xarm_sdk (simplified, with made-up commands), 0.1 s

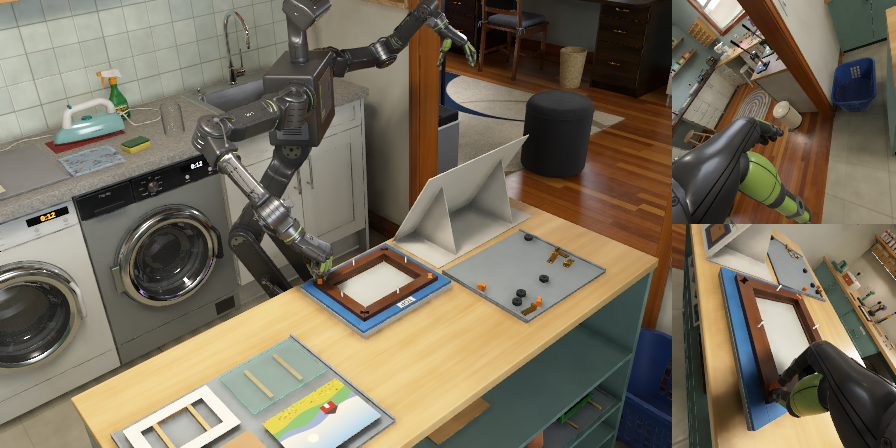R 202 -645 59, -1 -4 -100, 100 9 -1, 0, tips 15 40 124, 16 57 126, 6 45 63, -10 43 56, -22 42 51. L 508 338 330, 0 0 -100, -100 0 0, 96, tips 15 12 123, 21 -106 124, 4 -106 125, -13 -107 122, -28 -104 102. Base. Camera 580 -2044 1061, -20 84 -50, 98 19 -6
right.set_servo_cartesian([201.5, -645.3, 59.2, -179.2, 2.3, 94.9])
right.set_gripper_position(0)
right.move_thumb(15.3, 39.6, 124.0)
right.move_index(15.9, 56.6, 125.7)
right.move_middle(6.3, 44.9, 63.1)
right.move_ring(-9.9, 42.9, 55.6)
right.move_little(-21.7, 41.5, 51.0)
left.set_servo_cartesian([508.0, 338.4, 330.2, 179.9, 0.0, -90.0])
left.set_gripper_position(850)
left.move_thumb(15.0, 12.0, 123.1)
left.move_index(21.1, -105.6, 124.2)
left.move_middle(3.9, -106.2, 125.3)
left.move_ring(-12.6, -106.9, 121.5)
left.move_little(-28.2, -104.4, 102.2)
base.move(0.0, 0.0, 0.0)

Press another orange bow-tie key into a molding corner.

right.set_servo_cartesian([203.3, -645.8, 58.0, -178.6, 2.3, 96.0])
right.move_thumb(17.3, 53.6, 119.0)
right.move_index(18.9, 40.6, 119.7)
right.move_middle(6.3, 44.3, 63.7)
right.move_ring(-10.0, 43.1, 55.3)
right.move_little(-21.2, 41.1, 51.4)
left.set_servo_cartesian([508.2, 337.8, 330.5, 179.9, 0.0, -90.0])
